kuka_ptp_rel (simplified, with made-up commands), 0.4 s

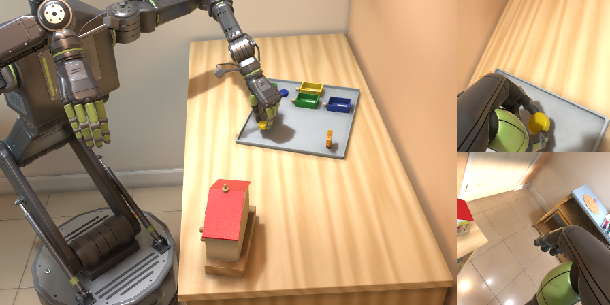R joints 124 38 -88 103 -96 102 -99, 473 -161 360, -1 0 -100, 94 -34 -1, 96, tips 15 -12 123, 21 106 124, 4 106 125, -13 107 122, -28 104 102. L joints 80 90 -95 117 63 -44 33, 425 399 54, 0 1 -100, -100 9 0, 12, tips 15 -28 124, 16 -66 125, 6 -44 66, -10 -40 59, -21 -40 53. Torso joints 326. Base. Camera 1353 -618 1000, -58 54 -61, 71 71 -4

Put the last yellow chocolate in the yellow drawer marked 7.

R: PTP_REL {A1 0.26, A2 -0.16, A3 0.12, A4 -0.53, A5 0.20, A6 0.19, A7 -0.39}
L: PTP_REL {A1 1.62, A2 7.72, A3 2.02, A4 -12.29, A5 23.46, A6 1.17, A7 -30.06}
L: GRIP(0.0)
L: SET_middle({middle_x 0.1, middle_y -1.1, middle_z -2.5})
L: SET_ring({ring_x 0.1, ring_y -0.8, ring_z -1.1})
L: SET_little({little_x -0.4, little_y -1.0, little_z -1.4})
SET_torso({t1 -3.4})
